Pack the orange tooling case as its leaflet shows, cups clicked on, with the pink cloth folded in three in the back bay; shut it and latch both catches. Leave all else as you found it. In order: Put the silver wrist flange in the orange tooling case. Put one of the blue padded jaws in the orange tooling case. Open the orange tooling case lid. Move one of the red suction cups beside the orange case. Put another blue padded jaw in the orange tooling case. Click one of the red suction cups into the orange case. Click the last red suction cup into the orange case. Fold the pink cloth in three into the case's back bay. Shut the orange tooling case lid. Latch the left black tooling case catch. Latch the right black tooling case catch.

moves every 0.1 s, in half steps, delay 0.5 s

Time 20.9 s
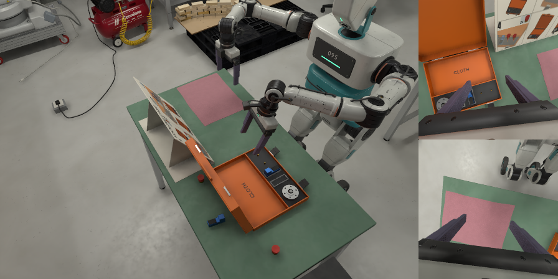C550 R513733543500600500554500416128e540682611 L528728438470595498465491593100e620671417

L414432562488512534500e472488553
L414432560488510534500e469492558
L415432559488508534500e468494565
L425438552488508530500
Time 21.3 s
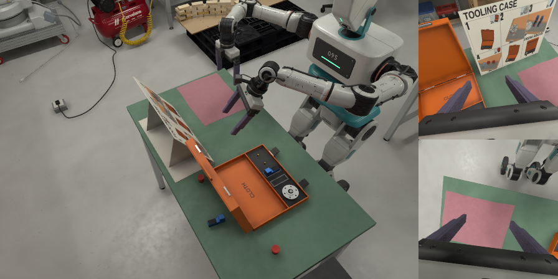C550 R513733543500600500554500416128e540682611 L509713452446584496477490597100e614666426

L445452540490506524500
L464470523494502517500
L483486507
hold
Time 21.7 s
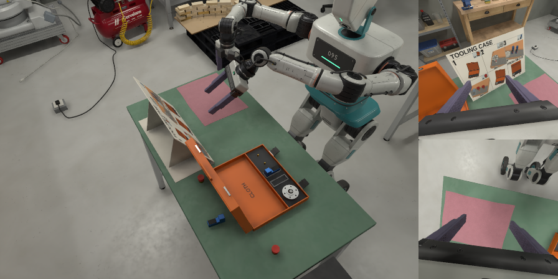C550 R513733543500600500554500416128e540682611 L489698466427568495488494599100e607664438

hold
hold
hold
hold
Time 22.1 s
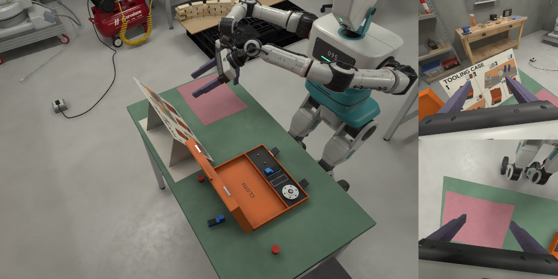C550 R513733543500600500554500416128e540682611 L477687475416554494493500600100e602664450

B504500507
B512500521
B520501537
R498502495 L499504493 B528501550
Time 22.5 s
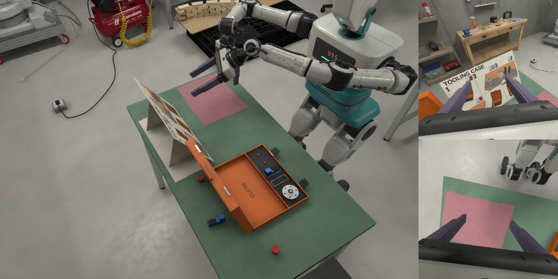C550 R513733543500600500554500416128e540682611 L476687475415553494493500600100e602664450

B533502559
R499500497 B537502565
B538502568
R501500498 L501500498 B536502566
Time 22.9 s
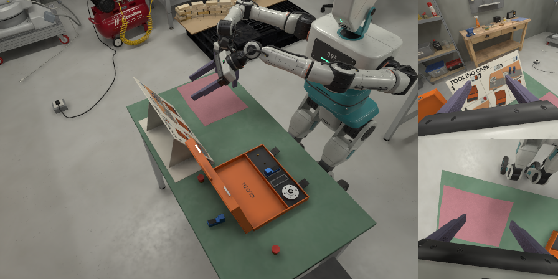C550 R510733535500600500557500418128e536682607 L476686466416553490488500599100e602664448

B533502560
L501498503 B528502551
R499500502 B521501539
B512501524
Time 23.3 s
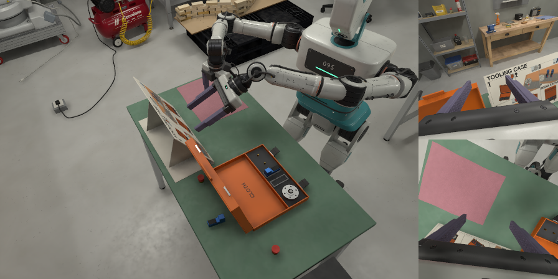C550 R499733499500600500572500431128e512682576 L479687425419553474470500595100e606664431

R500498504 L499498506 B504500509
R499498506 L499498506
hold
hold
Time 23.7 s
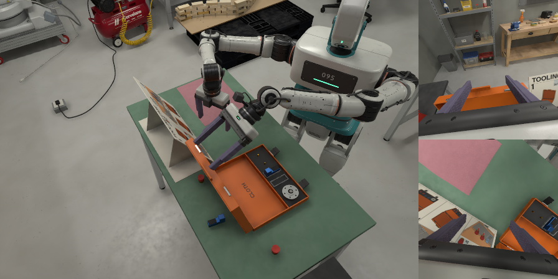C550 R496733463500600501583500444128e494682540 L489687387425553461454500589100e614664415

hold
hold
hold
R505524503500500500460 L501502498
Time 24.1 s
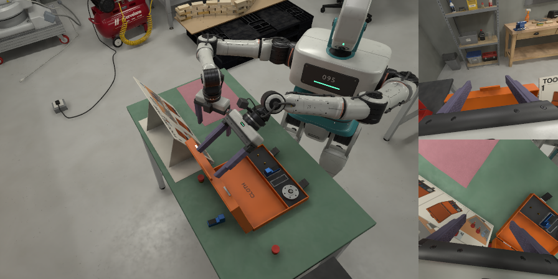C550 R496733459500600500585500447128e491682532 L491687383426553459451500587100e616664413

R513552506500498500460 L502502496
R518576509500498500460 L500502496
R522588511500498500500
R520576510498498499460
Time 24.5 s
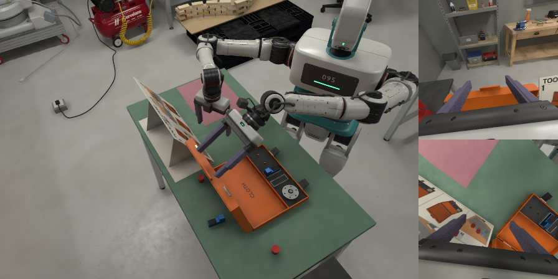C550 R496733459500600500585500447128e491682532 L491687382426553459451500587100e616664413

R513554509498498499464
R507528504
hold
hold
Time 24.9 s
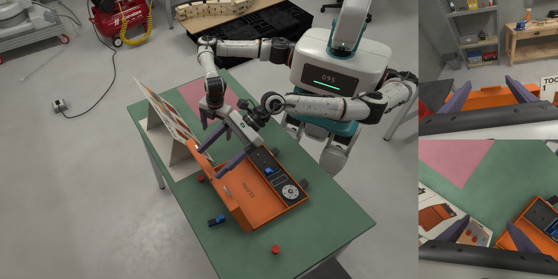C550 R499746460500600501585500448097e491685534 L492687382426553459451500587100e616664412

hold
hold
L496512503498500499490
L491526505
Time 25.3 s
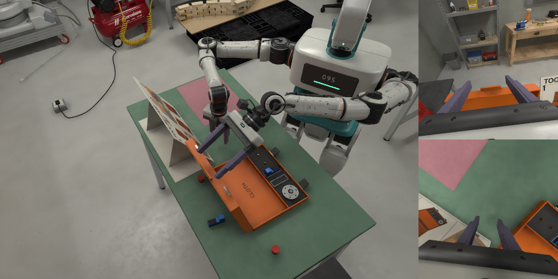C550 R502756462500600500586500449052e491689536 L492687382426553459451500587100e616664412

L489532504500502500500
L494532499
L496528498
L498526499
L498516499
hold
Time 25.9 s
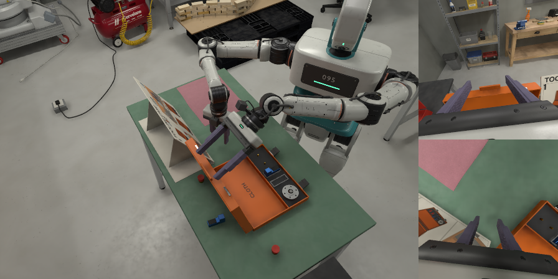C550 R502756462500600500586500449052e491689536 L491690382426553458451501587092e615665413

hold
L499500502500500500476
hold
hold
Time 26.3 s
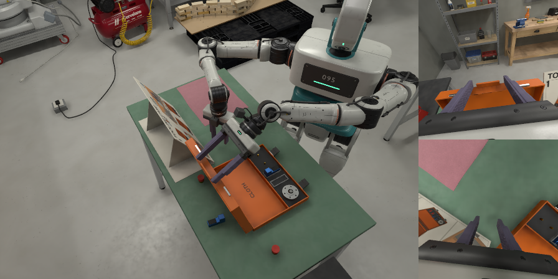C550 R502756462500600500586500449052e491689536 L490697382426553459452500588090e615669412

hold
hold
hold
hold
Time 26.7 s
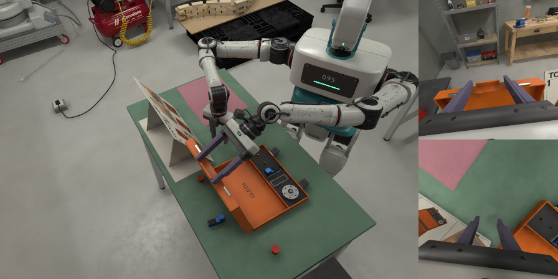C550 R502756462500600500586500449052e491689536 L489697382426553459452500588090e614669412

hold
L522494513501500498492
L545486527503500495500
L567484540504500491500e554458468
L580486546504500491500e562454468
L587492550505500489500e566462470
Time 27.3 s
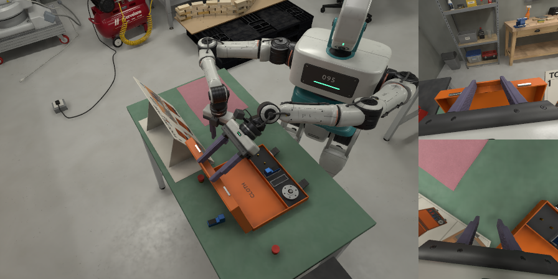C550 R502756462500600500586500449052e491689536 L489697382426553459452500587070e614669412

L589500551505502489500e560470474
L587508550505502489500e558474477
L587516550505500489500e554478482
L585526549505500489500e550484485
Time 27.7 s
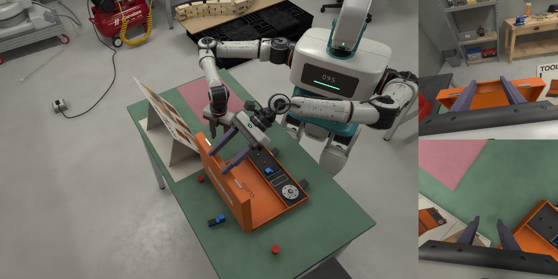C550 R502756462500600500586500449052e491689536 L498694387427555459451500587070e622663407

L583532548505500489500
L582540547506500487500
L579548543506500487500
L574554541505500489500e529502490
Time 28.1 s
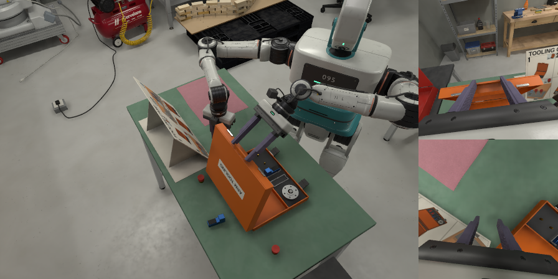C550 R502756462500600500586500449052e491689536 L520694399431561461452501587070e637656400

L570560539504500491500e524504492
L566568537505500489500e518510491
L562574533505500489500e509516491
L555578529505500489500
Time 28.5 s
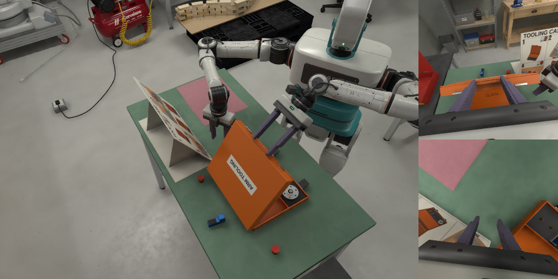C550 R502756462500600500586500449052e491689536 L539702409435567464452500588070e647654396

L551580527505500489500
L541576520504500491500
L532568516504500493500
L525556512504500493500e491522496
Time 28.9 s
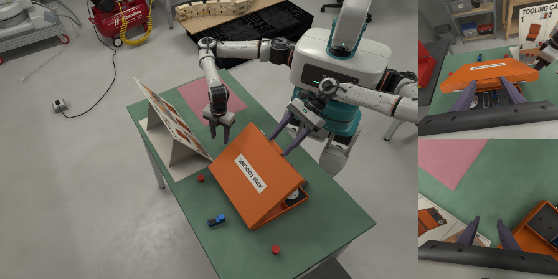C550 R502756462500600500586500449052e491689536 L555716418440573467452500588070e653656394

L518544509e489514499
L512524504
L506506501
hold
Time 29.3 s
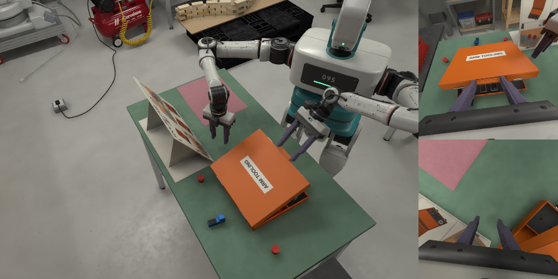C550 R502756462500600500586500449052e491689536 L565733423444577469452500588070e653662391

L502498501501498498500
hold
R499496497500500500489
R493482483499508502500
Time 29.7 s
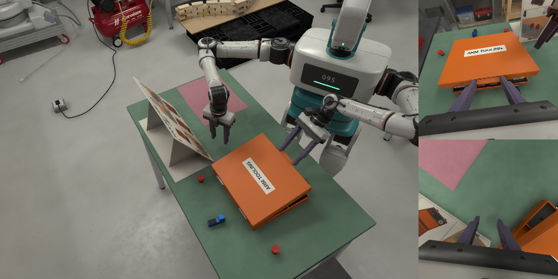C550 R502756462500600500586500449052e491689536 L568741425446578470452500588070e652667390

R486464462497518505500
R481450435496526509500
R481446412495532511500e501474418
R492458398495534511500
R503476390494536513500
R503496385491540513500
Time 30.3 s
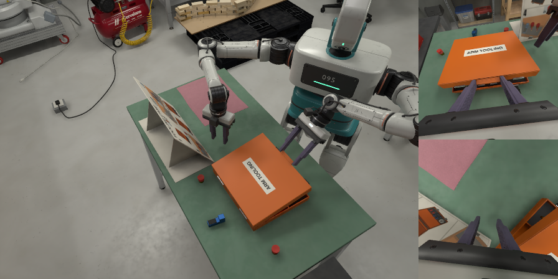C550 R501755461500600500585500448049e491689535 L568742425446579470452500588070e652667390

R491510391489542513500
R458522419487548513500
R426532450487552513500
R432538480489536508500
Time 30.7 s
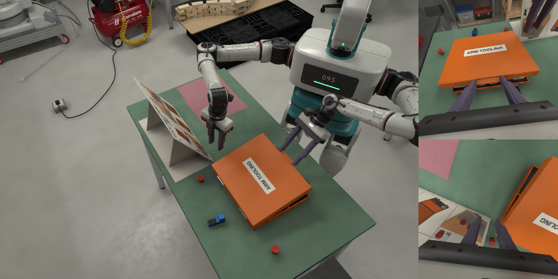C550 R497745445493600497572503431041e491684518 L568742425446579470452500588070e651667390

R457538497493516505500
R479526503
R493510501499502502500
hold
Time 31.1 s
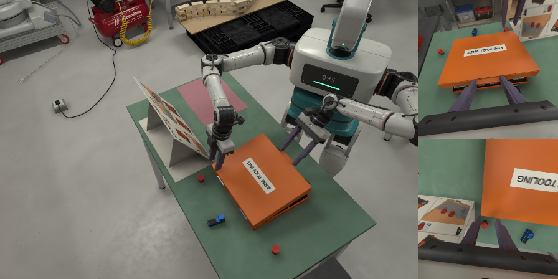C550 R494745419482598495541504409041e497684497 L568742425446579470452500588070e651667390

hold
hold
R495518497
R489536495498498499500
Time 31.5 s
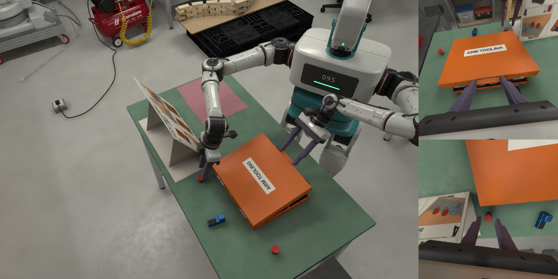C550 R484753417477597494525500403041e497687496 L568742425447579470452500588070e652666390

R488544496
R489542499500500500460
R495532497
R495520497
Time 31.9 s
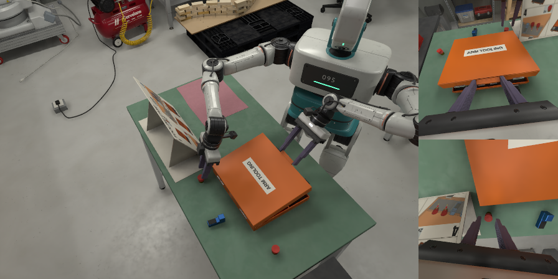C550 R483753417476597494524500403041e497687496 L568741425447579470452500588070e652666390

hold
R500504500
hold
hold
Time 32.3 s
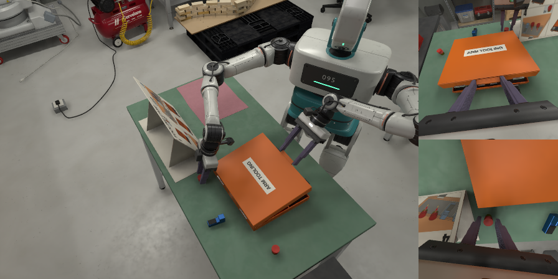C550 R481761416477597494525500403041e497691495 L568741425447579470452500588070e652666390

hold
hold
R505480503
R512456504
R521434503498498499500
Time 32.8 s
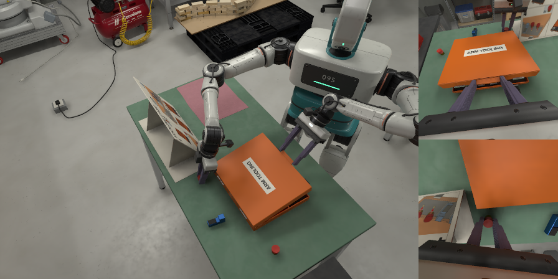C550 R480764416477597494525500403026e498692495 L568741425447579470452500588070e652666390

R532424507499494497500
R547424517498486495500
R561432530495476493500
R557456557495470493500
R544482582497468496500e477492591
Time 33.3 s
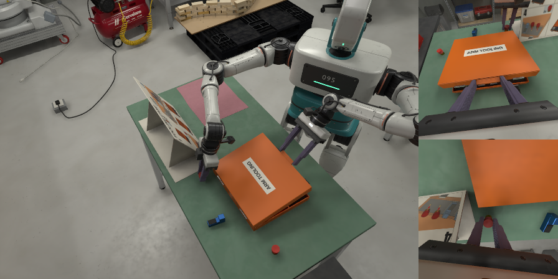C550 R482758416477597494525500403026e497690495 L568741425447579470452500588070e652666390

R533504596500470500500
R527518598501474503500
R535534591503476504500
R547546581504476504500
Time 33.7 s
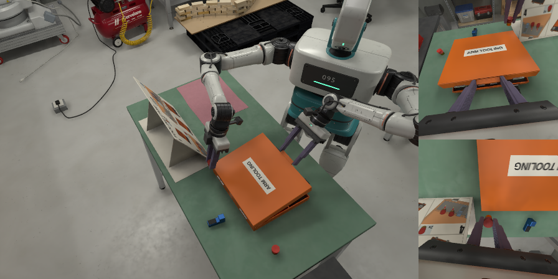C550 R493742421481597487538495408026e495684502 L568741425447579470452500588070e651666390

R551560568507480504500
R546564552505484503500
R533558532504488502500
R518544518
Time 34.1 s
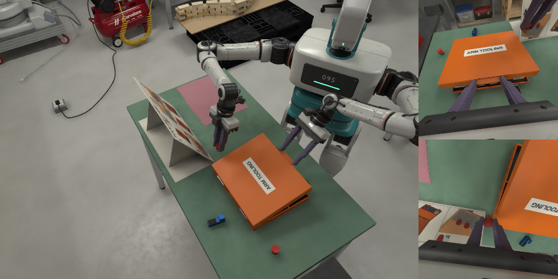C550 R501743442483597482557495418026e491685524 L568741425447579471452500588070e652666390

R508524506
R502508501
hold
hold
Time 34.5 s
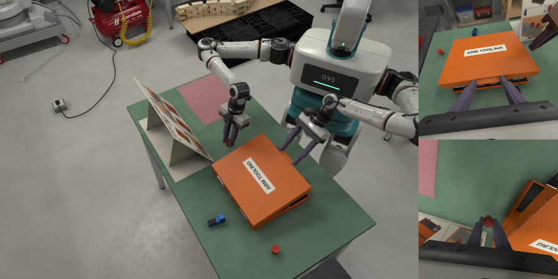C550 R511756456482597482569499427026e491689535 L568741425447579471452500588070e652666390

hold
R500500500
R500506500
R500510500
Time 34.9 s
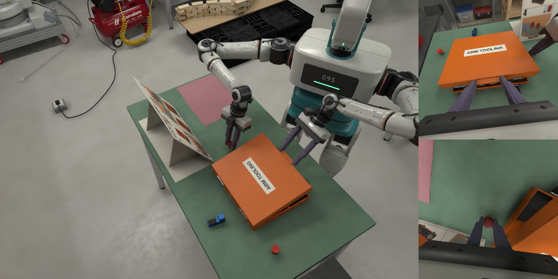C550 R513761457483597483570500428026e491691536 L568741425447579471452500588070e652666390

R500510500
R500510500
R502510501
R502506501
R500502500
hold
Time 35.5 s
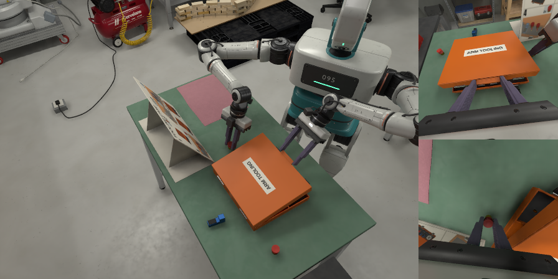C550 R513762457483597483570500428026e491691536 L568741425447579471452500588070e652666390

hold
R500502500500500500519
hold
hold
